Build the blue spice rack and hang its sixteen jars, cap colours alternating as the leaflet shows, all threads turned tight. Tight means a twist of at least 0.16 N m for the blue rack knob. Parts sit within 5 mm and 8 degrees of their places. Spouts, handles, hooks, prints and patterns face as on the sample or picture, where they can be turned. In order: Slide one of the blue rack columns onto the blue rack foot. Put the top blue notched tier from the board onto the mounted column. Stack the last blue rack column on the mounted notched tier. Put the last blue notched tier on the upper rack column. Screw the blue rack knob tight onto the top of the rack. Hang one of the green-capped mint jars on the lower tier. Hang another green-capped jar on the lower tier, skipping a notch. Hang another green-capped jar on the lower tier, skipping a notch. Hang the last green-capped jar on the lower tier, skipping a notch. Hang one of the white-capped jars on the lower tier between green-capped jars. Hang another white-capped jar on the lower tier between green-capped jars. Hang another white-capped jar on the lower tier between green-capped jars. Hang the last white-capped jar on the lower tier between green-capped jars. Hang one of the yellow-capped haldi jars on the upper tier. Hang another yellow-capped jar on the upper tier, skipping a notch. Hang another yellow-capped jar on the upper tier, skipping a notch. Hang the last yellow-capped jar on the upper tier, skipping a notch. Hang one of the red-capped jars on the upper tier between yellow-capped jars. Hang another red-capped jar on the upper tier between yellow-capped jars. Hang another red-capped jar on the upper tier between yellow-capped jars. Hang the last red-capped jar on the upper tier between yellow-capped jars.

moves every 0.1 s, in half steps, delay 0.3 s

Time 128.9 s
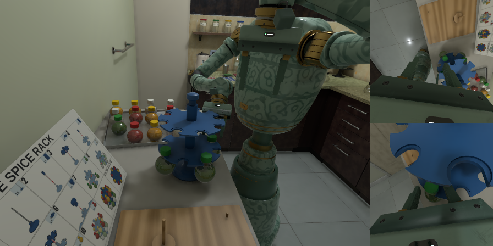C526 R532594433478566428404500529056e521567541 L544534368500600500408500539060e611504359

R411500543500520500500
R404504546500522500500
R402506545500522500500
R400504545500522500500
R402504545500522500500
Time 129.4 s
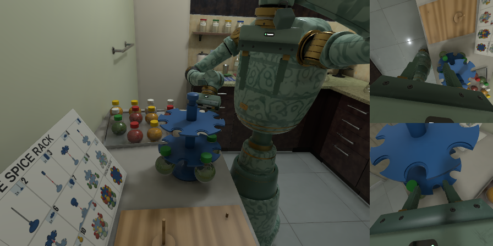C526 R515591445468566432409500542056e518563554 L543534368500600500408500539060e611504359

R402504545500522500500
R402504545500522502500
R402504545500522502500
R402504545500522500500e498492516
R404504546500522500500
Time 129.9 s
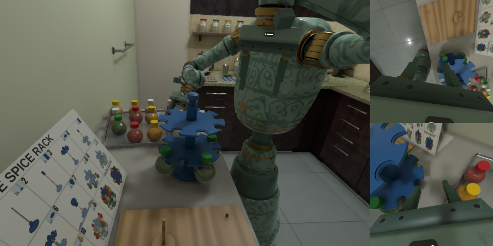C526 R489592457456566439420500559056e516559563 L543534368500600500408500539060e611504359

R403506548500522500500
R402504545500524500500
R404504546500522500500
R404502544501522502500
R404502546501522502500
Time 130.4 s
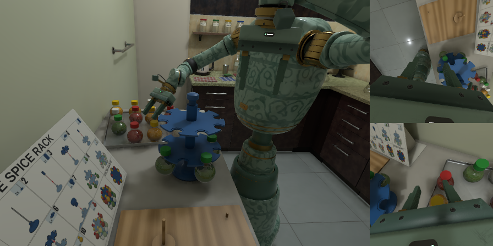C526 R462594469444566449433501574056e514555565 L544534368500600500408500539060e611504359

R409502543500522500500
R414504540500520500500
R430502532500516502500
R453500523500512502500
R476498513
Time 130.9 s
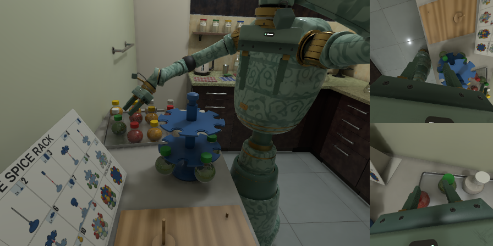C526 R439595480436566461448500585056e512552562 L543534368500600500408500539060e611504359

R491498504
hold
hold
R502500500
hold
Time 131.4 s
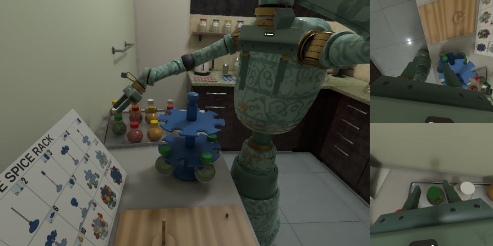C526 R427595485432565466455500590056e511550558 L543534368500600500408500539060e611504359

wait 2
R502516500
R502534500
R500544500
R500538500
R502526500
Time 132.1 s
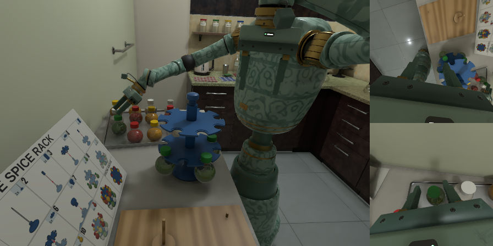C526 R427599485432565466456500590056e511552558 L544534368500600500408500539060e611504359

R501512502
hold
hold
R500498500500500500460
R500498500500500500460
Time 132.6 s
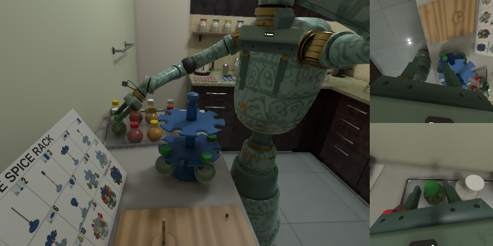C526 R427605485432565466456500590056e512554556 L543534368500600500408500539060e611504359

R500498500500500500460
R500498500500500500490
R502500500500500500490
R502500500500500500490
hold
hold
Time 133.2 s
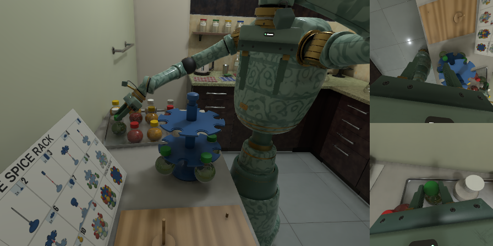C526 R427605485432565466455500590035e512554556 L543534368500600500408500539060e611504359

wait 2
R500486500
R500470500500498500500
R500442500500496500500
R504422501500494500500
R514408493500490500500
R526406488500486500500
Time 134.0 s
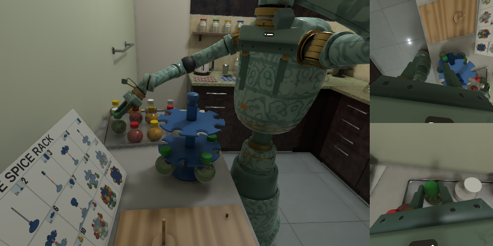C526 R427601485433566466455500589035e512553557 L543534368500600500408500539060e611504359

R543412478500480500500
R562424468500476500500
R580446460500474500500
R591468457500474500500
R596486454500472498500
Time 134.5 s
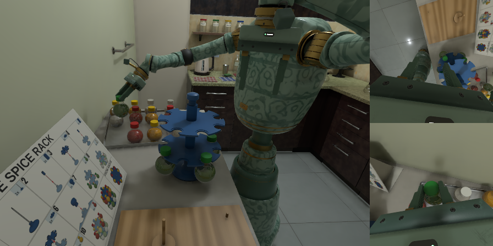C526 R436576481438565456442500581035e508543566 L543534368500600500408500539060e611504359

R599496453500472498500
R599500451498472500500
R599504451498474500500
R597514452500474500500
R594528456500472498500
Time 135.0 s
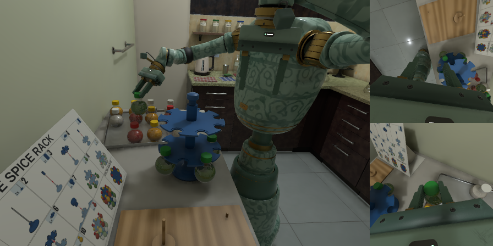C526 R461572469451565443424500565035e509543569 L543534368500600500408500539060e611504359

R582550463500474498500
R566570469500476500500e519546490
R550582475498480500500
R536582478498484500500
R535560470500484500500
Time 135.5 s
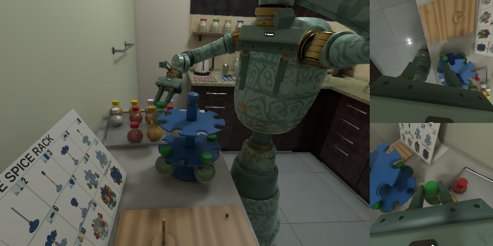C526 R483582458466566433411500545035e512550566 L543534368500600500408500539060e611504359

R534534457500482500500
R529516460500484500500
R520504470500490500500
R510498486500494500500
R503496497
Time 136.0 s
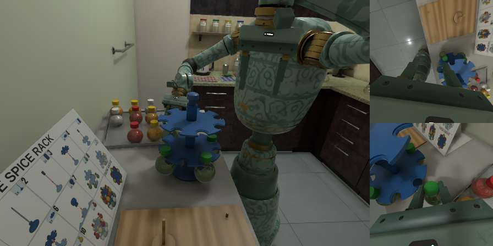C526 R492596449477566428405500531035e514556560 L543534368500600500408500539060e611504359

hold
hold
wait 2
R504500491
R511500482
R515498473
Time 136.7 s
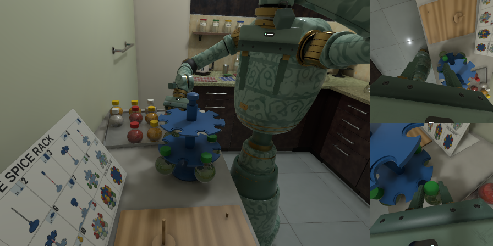C526 R494596447478566428404500529035e513556558 L543534368500600500408500539060e611504359

R518498470
R518498471
R514500477
R509506488
R507510498
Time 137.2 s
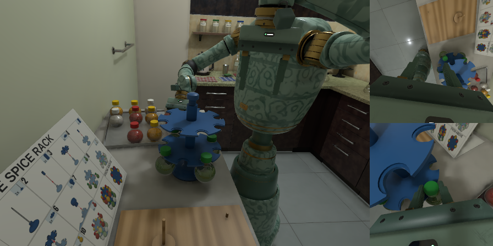C526 R497596440479566428404500529035e514558551 L543534368500600500408500539060e611504359

R511508505
R520502511
R540498514
R556498516e519524515
R564498510
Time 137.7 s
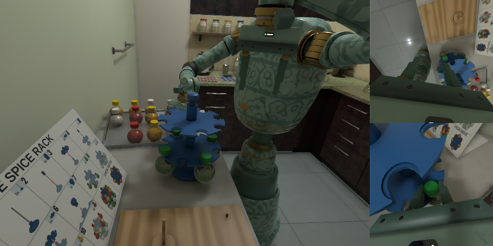C526 R500598439478566428404500529035e515559551 L543534368500600500408500539060e611504359

R561498503
R550500496
R534500496
R517498496
hold
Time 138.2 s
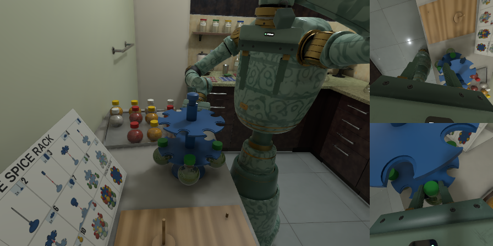C526 R515598441478566428404500529035e520565552 L544534368500600500408500539060e611504359

hold
hold
hold
R500500502500500500521
hold
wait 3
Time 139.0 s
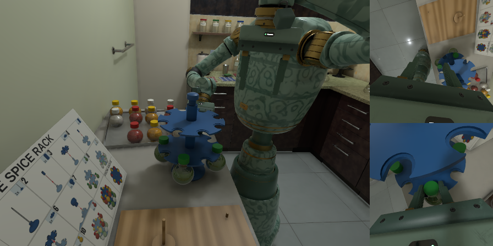C526 R517598441479566428404500529035e520566552 L543534368500600500408500539060e611504359

hold
R503494505
R505486514
R506474526
R504464542
R493470560
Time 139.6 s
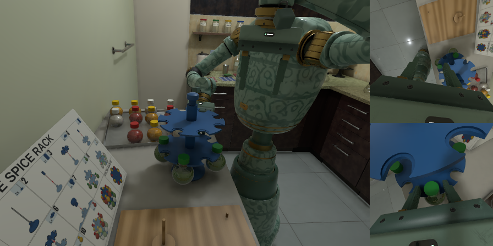C526 R517598441479566428404500529056e520566552 L543534368500600500408500539060e611504359

R476488572500502500500
R463506579e506482584
R456514584500502500500
R454516583500502500500
R456514577
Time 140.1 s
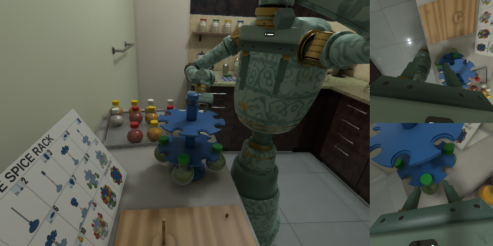C526 R514591456478566428404500530056e519561569 L544534368500600500408500539060e611504359

R465512563
R475508543500502500500
R486504523
hold
R500500502
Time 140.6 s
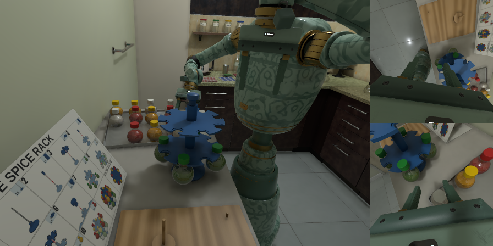C526 R504595475477565428405500530056e522553587 L543534368500600500408500539060e611504359

hold
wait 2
R500516500
R502532499
R502538499
R502536499
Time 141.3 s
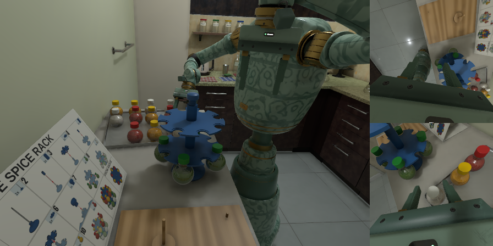C526 R502597477476565428405500531056e522553588 L544534368500600500408500539060e611504359

R502526500
R502512500
hold
hold
R500498502500500500460
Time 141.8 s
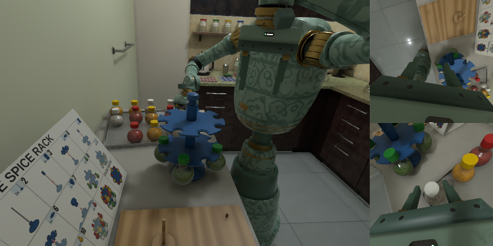C526 R503605477476566428405500531056e524557587 L543534368500600500408500539060e611504359

R500500500500500500460
R500500500500500500460
R502500500500500500490
R502500500500500500490
R500500500500500500490
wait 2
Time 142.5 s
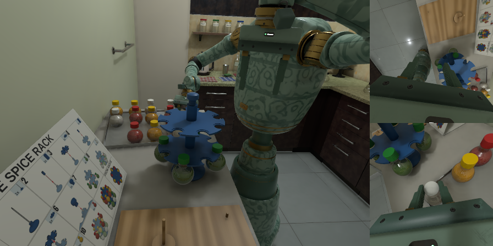C526 R503604477476565428405500531035e524557587 L544534368500600500408500539060e611504359

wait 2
R500488500
R500476500
R498462493500502500500
R496458483
R490468458e481504462
R481484437e478514441
R475494419500498500500
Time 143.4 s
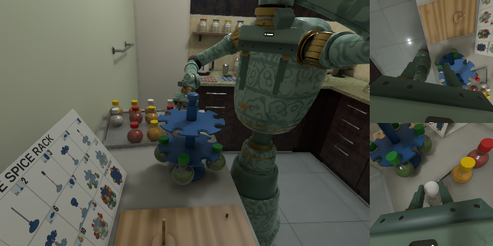C526 R502599476476566429405500532035e522554586 L543534368500600500408500539060e611504359

R475498413500496500500
R476500417
R479498429500498502500
R487498447500498502500
R492498467500498500500
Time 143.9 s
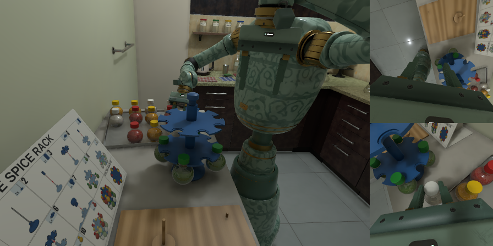C526 R496596457477566428405500530035e515556566 L543534368500600500408500539060e611504359

R496500484
hold
hold
hold
hold
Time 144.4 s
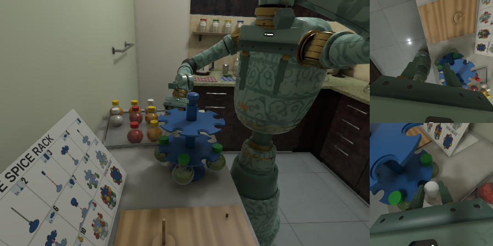C526 R493596447478566428404500529035e513556558 L543534368500600500408500539060e611504359

R506498491
R511496482
R515496473
R516498469
R518500471
R517500475
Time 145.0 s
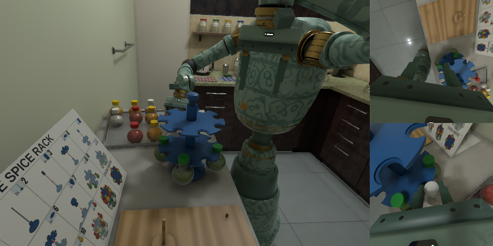C526 R495596443478566428404500529035e514557554 L543534368500600500408500539060e611504359

R510504486
R505510497
R509508506
R520502511
R538498514e514520516
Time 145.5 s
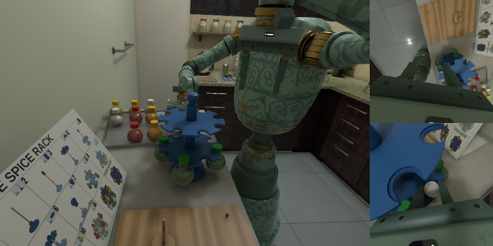C526 R498597438478566428404500529035e515558549 L543534368500600500408500539060e611504359

R552498515
R561498511
R565500504
R566500492
R564498483
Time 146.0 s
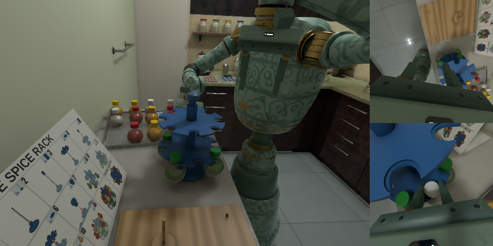C526 R508597441478566428404500529035e518563553 L544534368500600500408500539060e611504359

R562498476
R557498469
R551498461
R543498459e524520454
R531500469
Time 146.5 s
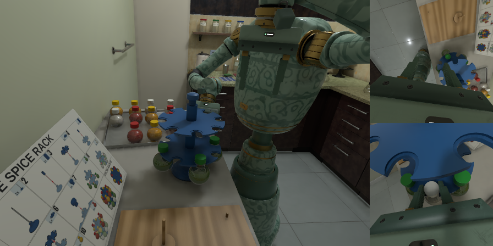C526 R525598436478566428404500529035e523569546 L544534368500600500408500539060e611504359

R518498478
R509498490
hold
hold
hold
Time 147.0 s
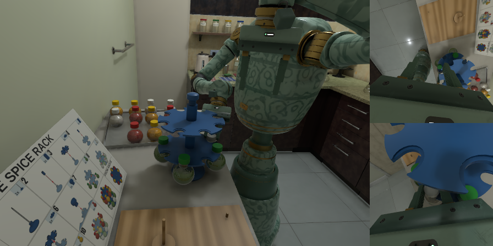C526 R532597429478566428404500529035e527572538 L543534368500600500408500539060e611504359

hold
R500500500500500500521
hold
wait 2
R502492507
R504484516
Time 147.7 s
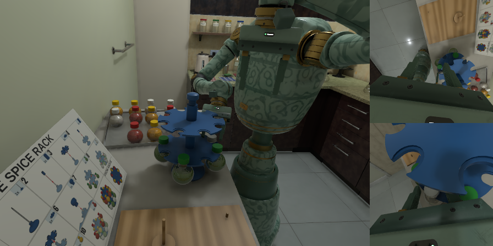C526 R532598429478566428404500529056e527572538 L544534368500600500408500539060e611504359

R503472528
R497462543500504500500
R477466552500508500500
R445484554500514500500
R420498554500520500500
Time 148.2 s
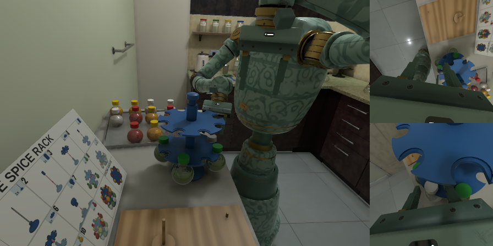C526 R532592435478566428405500530056e525571542 L544534368500600500408500539060e611504359

R408502555500522500500
R403504558500524500500e494488556
R404504560500524500500e496488555
R405506558500524500500e495486550
R405504558500524502500e495482544
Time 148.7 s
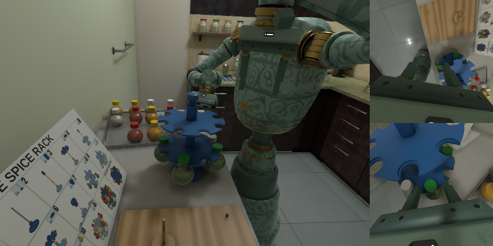C526 R512590449466566433411500546056e522567557 L543534368500600500408500539060e611504359

R405504558500522502500e496482540
R405504558500522500500e495482536
R404504560500524500500e495484530
R404502560500524500500e496484526
R405504558500524500500
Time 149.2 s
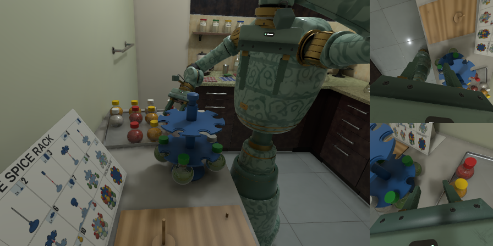C526 R489592463453565440421500562056e521564567 L543534368500600500408500539060e611504359

R405502558502524500500
R405504558502524500500
R404504560500524502500
R406504561500522502500
R407502559500522500500
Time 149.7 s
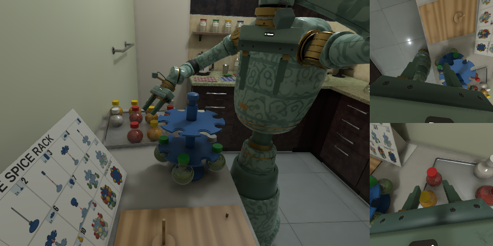C526 R463593479442566452437500577056e519559573 L544534368500600500408500539060e611504359

R407502559500524500500
R407502557500524500500
R412504556502522500500
R416502553501522502500
R431502542500518502500
